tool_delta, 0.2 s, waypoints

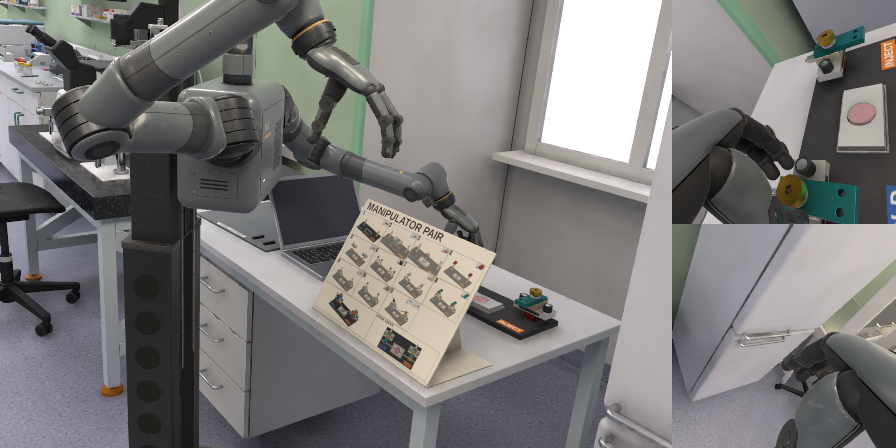R 37 184 963, 0 100 1, 95 0 -31, 96, tips 17 -13 122, 29 106 123, 6 107 125, -18 107 121. L 374 617 1703, -2 100 1, -98 -2 22, 40, tips 17 -19 123, 26 -74 125, 6 -75 125, -13 -41 67. Base. Camera 715, 2 31 95, 100 -7 0

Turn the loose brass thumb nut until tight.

R500500500t500500500i500500500m500500500r500500500 L500501502t500500500i500500500m500500500r500500500 B500500500
